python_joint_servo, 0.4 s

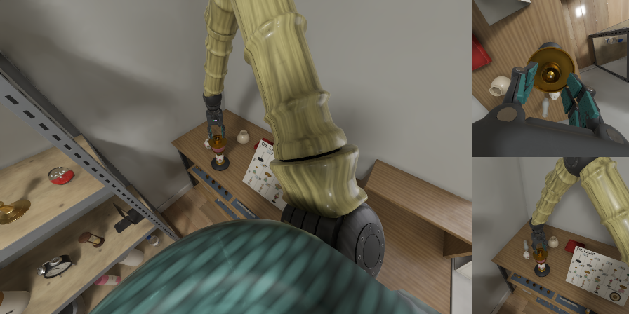R joints 134 12 -9 105 -4 -28 18, 714 -390 275, 0 0 -100, 49 87 0, 56. Torso joints 796. Base. Head -39 50. Camera 111 -49 880, 50 -40 -76, -62 -78 0
arm.servo_j([2.345, 0.215, -0.153, 1.829, -0.078, -0.493, 0.319])
arm.gripper.move(0.056)
torso.move(0.796)
base.move(0.000, 0.000, 0.000)
head.move(-0.673, 0.868)

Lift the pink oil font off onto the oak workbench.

arm.servo_j([2.310, 0.219, -0.148, 1.825, -0.077, -0.461, 0.318])
head.move(-0.672, 0.867)
